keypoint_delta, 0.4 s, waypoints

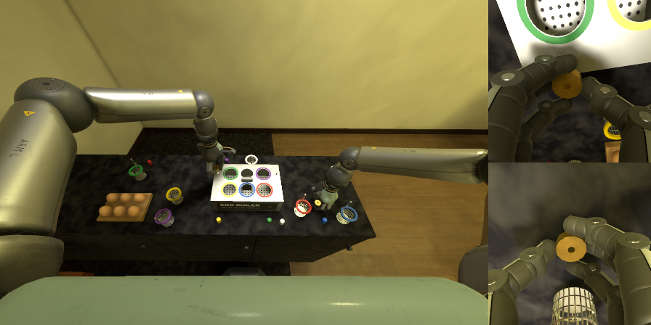R 342 714 324, 1 100 0, 41 -1 -91, 24, tips 0 -20 144, 23 4 145, 0 21 147, -23 2 145. L -127 573 424, 0 100 -1, -25 -1 -97, 22, tips 0 18 145, 23 -3 145, 0 -21 147, -23 -3 145. Base. Head 0 52. Camera 1614, 0 79 62, 100 0 0

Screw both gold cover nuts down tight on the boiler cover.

R499500500507499486495500513t500505499i500499500m500492498r500500500 L505500503510500515494499488t500496499i500500500m500508498r500500500 B500500500 E500500
